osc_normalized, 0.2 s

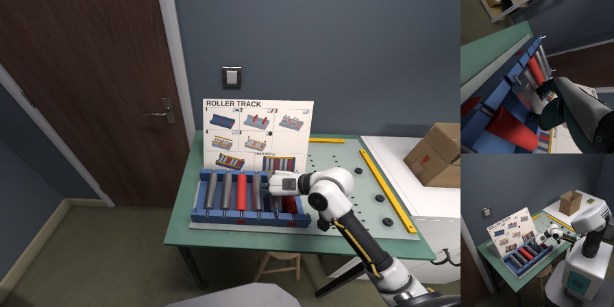R 416 -250 89, 52 -10 -85, 26 96 5, 29, tips 14 26 124, 24 70 125, 6 71 125, -10 43 56, -22 42 51. Base. Camera 70 -22 654, 69 -14 -71, -20 -98 0

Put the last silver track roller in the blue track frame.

[0.007, 0.001, -0.011, 0.000, 0.000, 0.000, 0.70, 0.000, 0.000, 0.000, 0.000, 0.000, 0.000, 0.000, 0.000, 0.000, 0.000, 0.000, 0.000, 0.000, 0.000, 0.000, 0.000, 0.000, 0.000]
